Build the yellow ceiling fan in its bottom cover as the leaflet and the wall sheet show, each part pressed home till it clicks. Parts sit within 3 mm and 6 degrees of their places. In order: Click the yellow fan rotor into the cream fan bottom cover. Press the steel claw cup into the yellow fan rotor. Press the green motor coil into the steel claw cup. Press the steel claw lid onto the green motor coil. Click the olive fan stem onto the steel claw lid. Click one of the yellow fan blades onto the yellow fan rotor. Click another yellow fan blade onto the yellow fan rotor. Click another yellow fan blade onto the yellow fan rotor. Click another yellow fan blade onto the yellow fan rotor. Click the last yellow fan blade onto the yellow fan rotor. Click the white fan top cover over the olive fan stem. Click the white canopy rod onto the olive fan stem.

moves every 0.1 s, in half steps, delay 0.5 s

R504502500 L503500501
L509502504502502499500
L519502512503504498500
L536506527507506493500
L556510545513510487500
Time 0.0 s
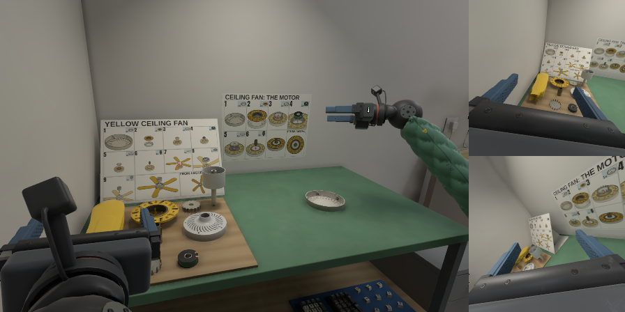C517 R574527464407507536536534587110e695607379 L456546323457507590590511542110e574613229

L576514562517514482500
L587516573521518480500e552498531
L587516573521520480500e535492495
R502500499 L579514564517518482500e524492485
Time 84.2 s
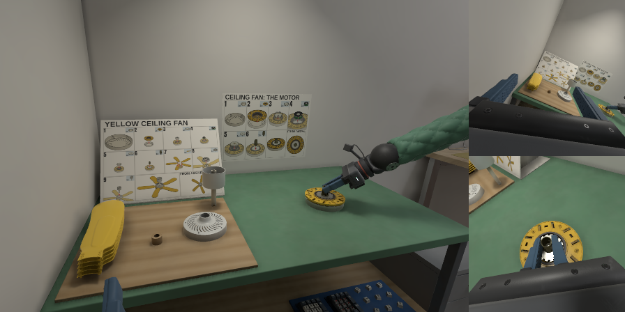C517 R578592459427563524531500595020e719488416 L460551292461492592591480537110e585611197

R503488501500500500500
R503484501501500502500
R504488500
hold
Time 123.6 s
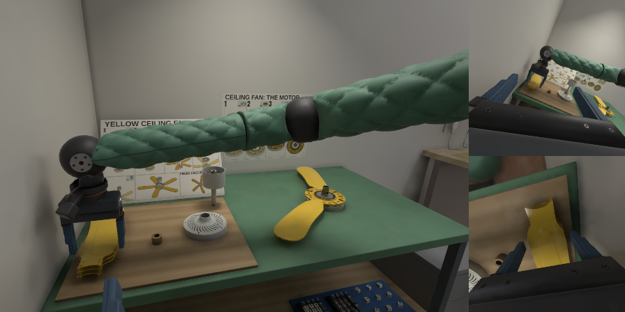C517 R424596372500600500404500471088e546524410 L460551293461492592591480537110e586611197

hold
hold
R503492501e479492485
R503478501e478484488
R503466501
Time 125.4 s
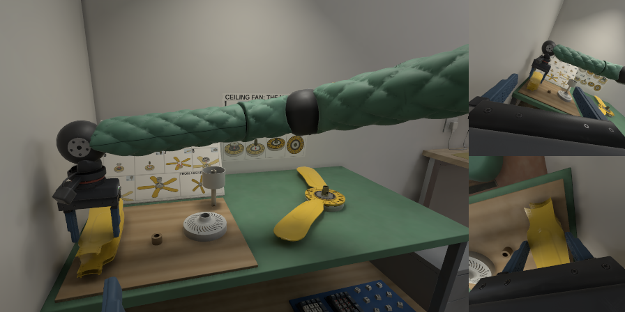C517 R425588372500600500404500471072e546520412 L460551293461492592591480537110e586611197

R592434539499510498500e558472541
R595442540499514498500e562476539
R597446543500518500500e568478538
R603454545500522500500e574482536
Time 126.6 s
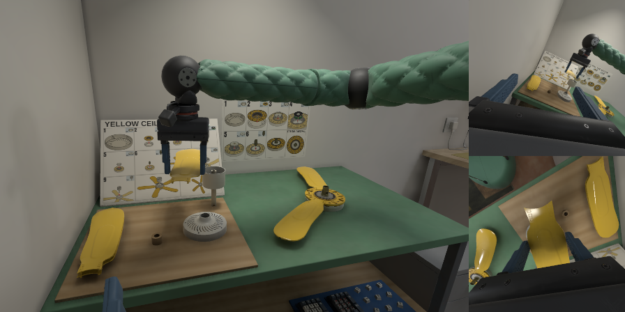C517 R473555394499600500400499496072e593506441 L460551293461492592591480537110e585611197

R608500546500542500500
R607502547499540498500e593486499
R607502547499540498500
R606500545500540500500
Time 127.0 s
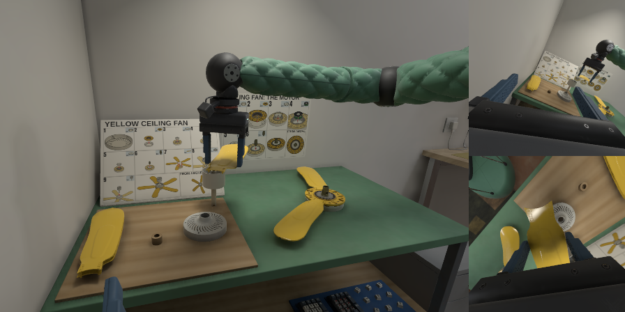C517 R496553404500600500403500524072e617504446 L460551293461492592591480537110e585611197

R608502546500542500500
R607502547500540500500
R609506548499540498500
R608512546499536498500e594478473
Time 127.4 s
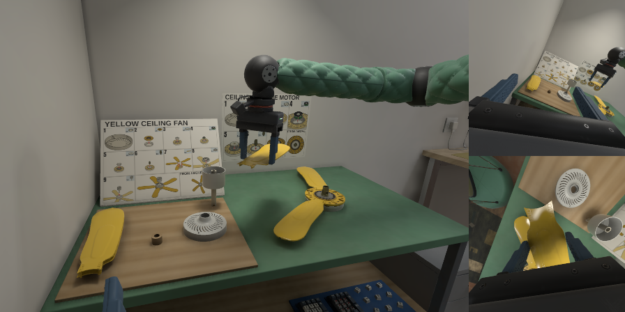C517 R518553413500600500414500551072e641503446 L460551293461492592591480537110e585611197

R609520548500534500500e595474467
R604528544502530499500
R606536545502528499500
R603542545500524500500
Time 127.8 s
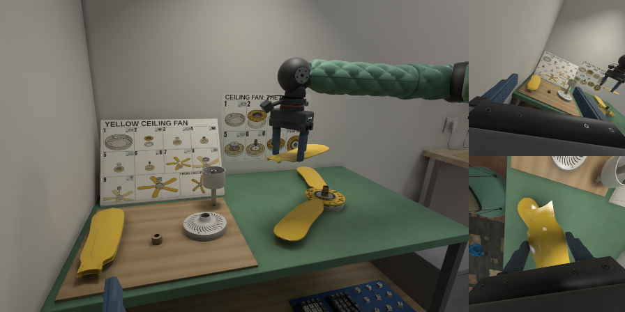C517 R539553423500600500433500574072e666500443 L460551293461492592591480537110e585611197

R600548544500520500500
R593556541500516500500
R592564539500514500500
R589570537500510500500
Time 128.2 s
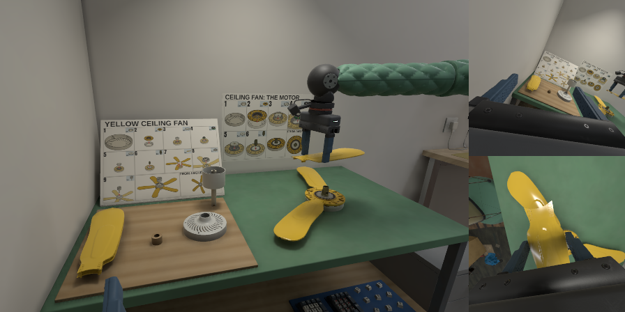C517 R559555432500600500450500587072e688495435 L460551293461492592591480537110e585611197

R583572536
R574570532500502500500
R563564527
R545546519
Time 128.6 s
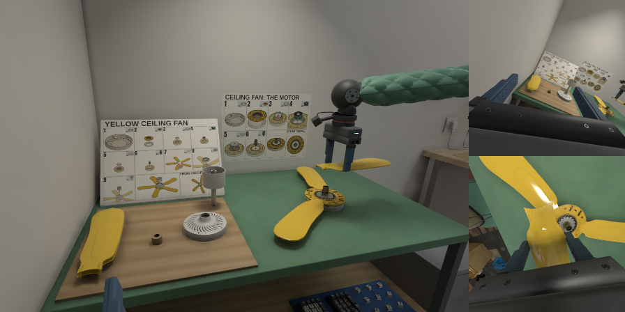C517 R582566442500600500467500594072e706491426 L460551293461492592591480537110e585611197

R528528511502500499500
R515514505
hold
hold
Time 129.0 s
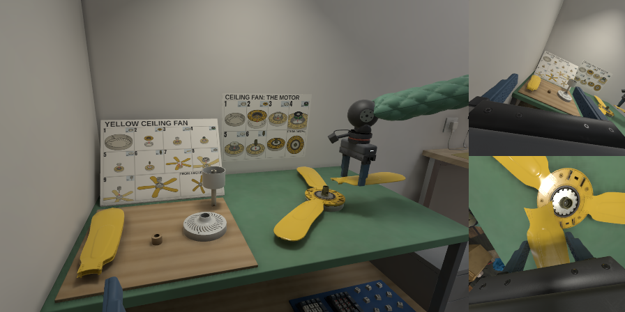C517 R599581449500600499471501596072e715487419 L460551293461492592591480537110e585611197

R502506508
R504512518
R506520536
R507526550
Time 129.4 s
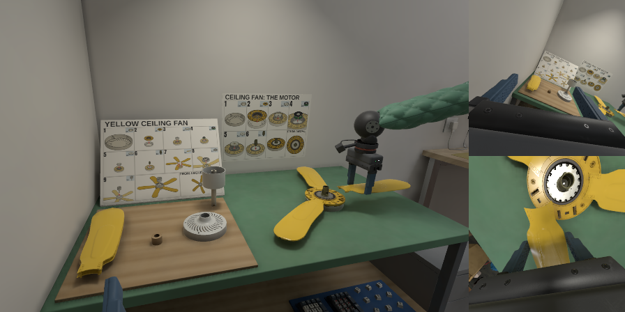C517 R605588452501600500472500596072e717487418 L460551293461492592591480537110e585611197

R508530554
R508528547
R507524531
R506520513501500502500
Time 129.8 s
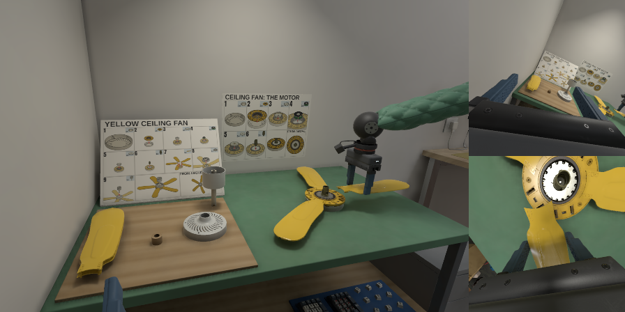C517 R605589454501600500472500596072e716487418 L460551293461492592591480537110e585611197

R504516502
R503512501
R503512501
R503514501
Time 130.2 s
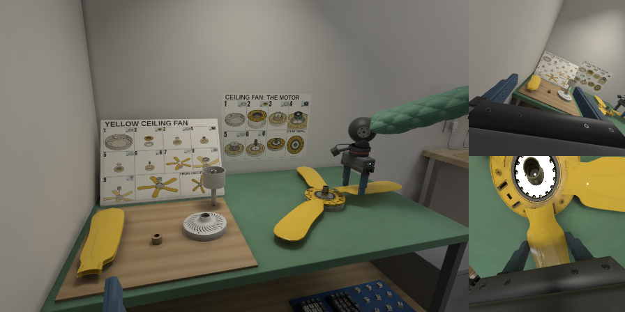C517 R606595465501600500472501596072e713490420 L460551293461492592591480537110e585611197

hold
hold
hold
hold
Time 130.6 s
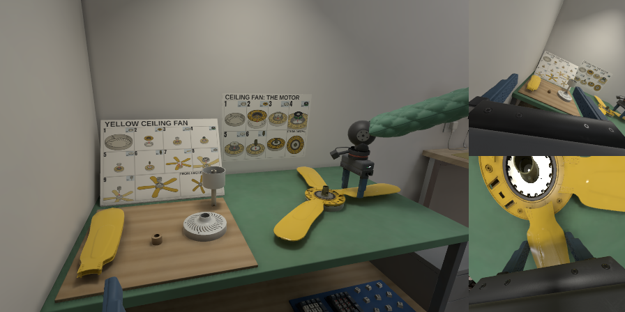C517 R606597466500600500472500596072e712491421 L460551293461492592591480537110e585611197

hold
R503504501498500501514
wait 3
R502496499
R502486499
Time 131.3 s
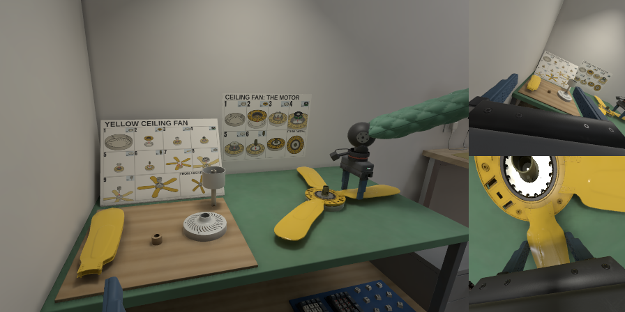C517 R607599466500600501472499596072e712491421 L460551293461492592591480537110e585611197

R492480498500500500460
R478482495500500500460
R461488491500500500460
R448492488500500500460
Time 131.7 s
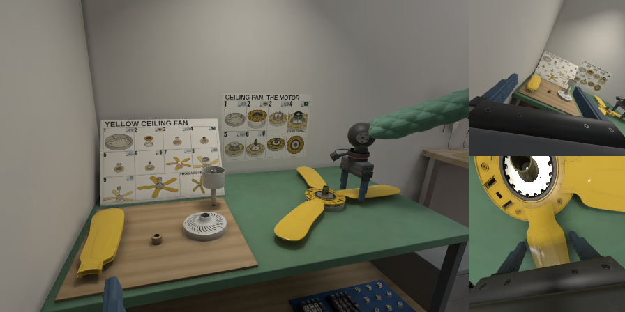C517 R607599466500600500472500596086e712491421 L460551293461492592591480537110e585611197

R447500486500500500463
R459508487e467510523
R477516493e473508517
R489516497
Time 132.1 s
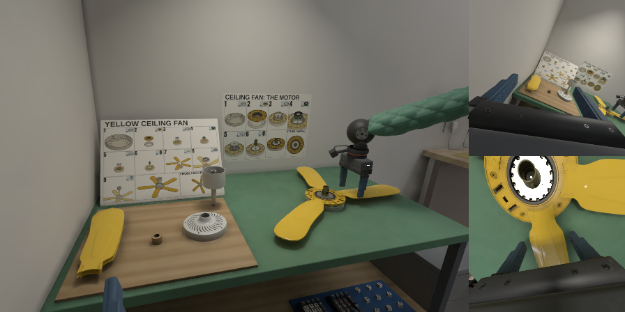C517 R605596465500600500472500596085e711491422 L460551293461492592591480537110e585611197

R499522498
R503526501
R503532501
R503540501
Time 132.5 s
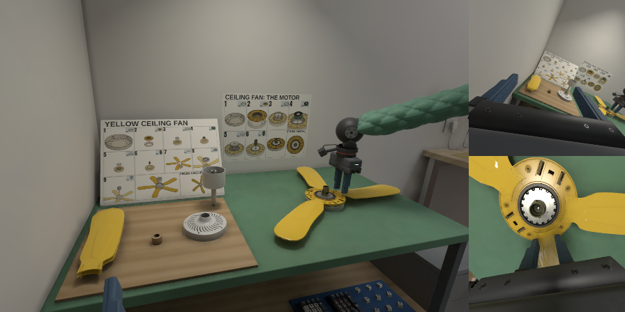C517 R594595462500600500472500596021e706494425 L460551293461492592591480537110e585611197

R503542501
hold
hold
R503530501
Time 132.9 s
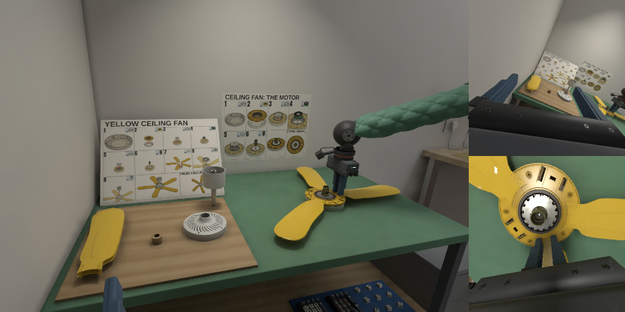C517 R592597462500600500472500596017e704495426 L460551292461492592591480537110e585611197

R503516501
R503486501
R502450499
R493412493501498502500
R483394484500494500540
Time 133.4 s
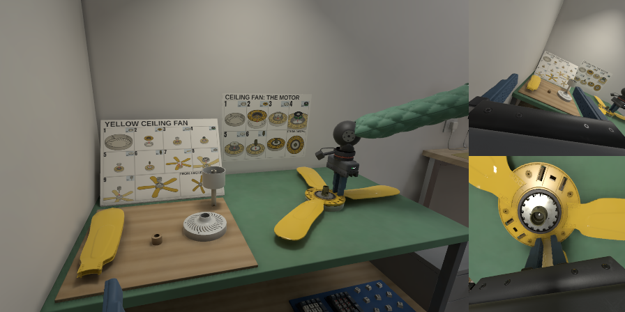C517 R593597462500600500472500596017e703495427 L460552292461492592591480537110e585611197

R462402476500488500540
R440420467500482500540
R422442457500478500540
R413460450500476500540e433516539
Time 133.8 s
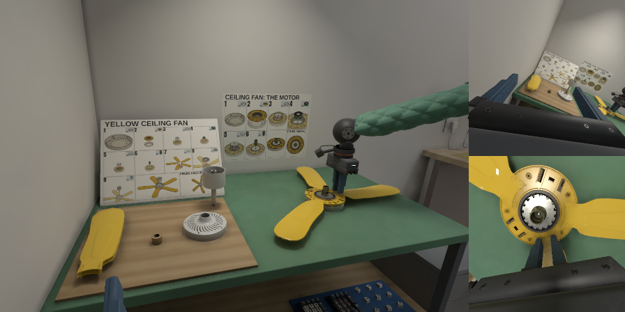C517 R592595462500600500472500596017e705494426 L460552293461492592591480537110e584612197

R408474446498474501525e419516543
R406484447498474501500
R404492444500474500500
R403500442500474500500
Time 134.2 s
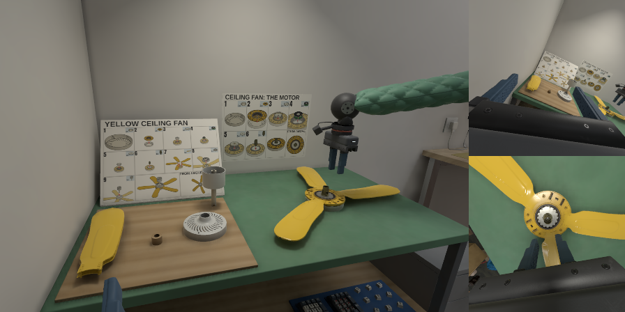C517 R584573457500600500464500593045e704492426 L460551292461492592591480537110e585611197

R402500443500472500500
R402502443500472500500
R404502444500472500500e385524531
R405502446498474501500e385520526
